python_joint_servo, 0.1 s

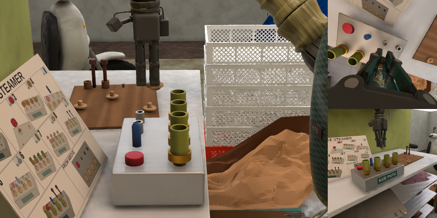R joints 140 32 61 114 -51 -78 72, 589 -52 218, -1 -1 -100, -10 -99 1, 12. Torso joints 466. Camera 732 1112 581, -14 -92 -35, -99 16 -2
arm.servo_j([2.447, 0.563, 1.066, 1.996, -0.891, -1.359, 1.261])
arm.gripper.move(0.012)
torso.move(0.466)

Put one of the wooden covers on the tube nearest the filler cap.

arm.servo_j([2.433, 0.460, 1.105, 1.964, -0.855, -1.322, 1.321])
arm.gripper.move(0.010)
